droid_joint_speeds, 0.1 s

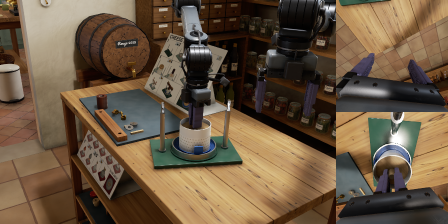R joints -3 3 -46 81 1 -77 70, 281 6 936, -1 0 -100, 43 90 -1, 17. L joints -7 -1 11 111 3 -104 20, 379 319 1111, 0 0 -100, -57 82 0, 94. Torso joints 758. Base. Camera 1065 595 1399, -68 -61 -40, -67 74 1

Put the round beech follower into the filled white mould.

[0.00, 0.00, -0.02, -0.03, 0.01, 0.03, 0.01, 0.91, 0.00, 0.00, 0.00, 0.00, 0.00, 0.00, 0.00, 0.00, -0.001, 0.000, 0.000, 0.00]
